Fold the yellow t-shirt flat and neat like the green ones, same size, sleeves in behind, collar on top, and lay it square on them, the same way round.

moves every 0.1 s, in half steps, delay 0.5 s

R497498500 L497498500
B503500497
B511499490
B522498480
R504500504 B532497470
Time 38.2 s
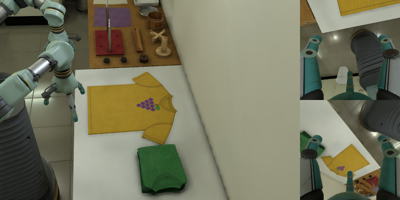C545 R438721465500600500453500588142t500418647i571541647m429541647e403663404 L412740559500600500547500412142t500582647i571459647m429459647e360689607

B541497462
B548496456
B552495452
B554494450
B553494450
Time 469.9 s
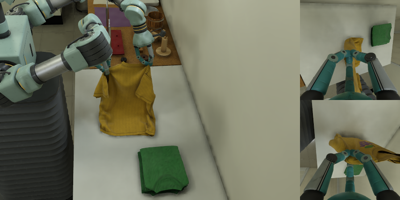C545 R467732530521598504597479489000t500494648i504503649m490506648e465652462 L515726540530591473549461422000t500508647i503498646m494494646e446670605

R501498466 L503498468 B500514500
R503498468 L503496468 B500513500
R503498470 L501496472 B500512500
R501498475 L500496473 B500511500
R501498477 L500498476 B500510500
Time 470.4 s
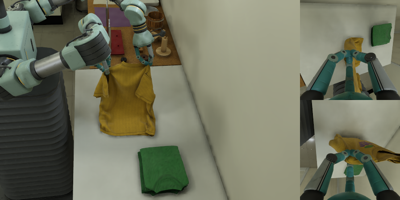C545 R466732530521598504597479490000t500494648i504503649m490506648e464652462 L515726541530591473549461422000t500508647i503498646m494494646e447669607

R501498480 L499498479 B500509500
R502498482 L499498482 B500508500
R499496484 L499496484 B500507500
R499496487 L499496487 B500505500
R499498490 L499496490 B500504500
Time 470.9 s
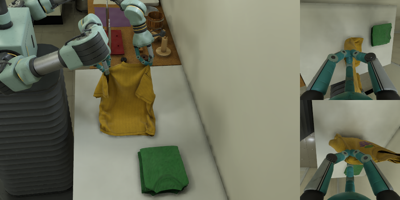C545 R466732530521598504597479490000t500494648i504503649m490506648e463652462 L515726540530591473549461422000t500508647i503498646m494494646e448669608

R499498493 L499498493
R497498494 B500501500
hold
hold
hold
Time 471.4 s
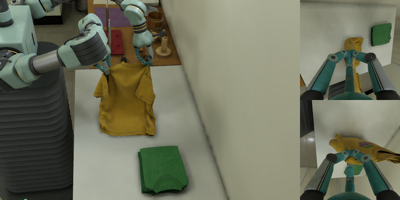C545 R466732530521598504597479490000t500494648i504503649m490506648e462652462 L515726540530591473549460422000t500508647i503498646m494494646e449669608

hold
hold
hold
hold
hold
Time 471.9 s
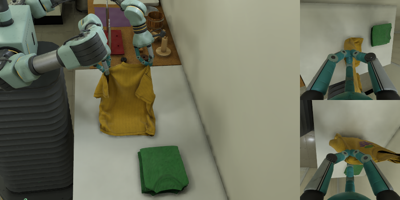C545 R466732530521598504597479490000t500494648i504503649m490506648e461652461 L515726540530591473549461422000t500508647i503498646m494494646e449670608

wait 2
R495504510 L494504511499498501500
R492512521 L492512524
R490520534497500500500 L489522535497496503500
R490522539 L490526542496494504500
R488526543496500501500 L490528545496494504500
R488528543 L488530546494494505500
R487532545496498501500 L485534546494494505500
R488532546 L487536550494492505500
R485534549497498500500 L485540552495492507500
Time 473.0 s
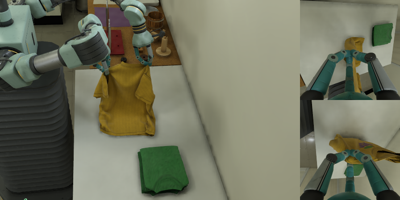C545 R466735533521598503597479490000t500494648i504503649m490506648e463654468 L514729544529591472551460424000t500508647i503498646m494494646e448672613

R487536550497500500500 L486540553495492507500
R487538550496500501500 L485542552495492507500
R487540550496500501500 L486542553494492505500
R487540548496500501500 L486544553494490505500
R487540548497498500500 L487544550494490505500
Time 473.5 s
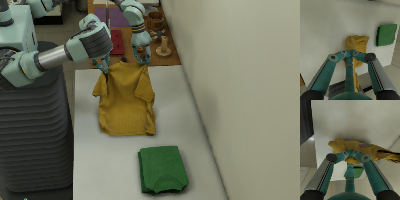C545 R463742544520598500598480491000t500494648i504503649m490506648e465658482 L511737555527591469557459428000t500508647i503498646m494494646e445678624

R487540545497498500500 L487544548494490505500
R488540543497498500500 L488544546494492505500
R488540541496500501500 L487544545495492507500
R490540539496500501500 L488544543495492507500
R490540536 L490542539494492505500
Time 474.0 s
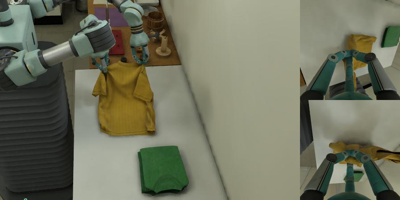C545 R461752555519598497598481492000t500494648i504503649m490506648e466665497 L509747567525591467563459434000t500508647i503498646m494494646e440685633

R490538534497500500500 L490540536494492505500
R490536531497500500500 L489538532494492505500
R490534528497498500500 L490536531497494506500
R493530525497498500500 L490534528496494504500
R493528522 L493530525496494504500
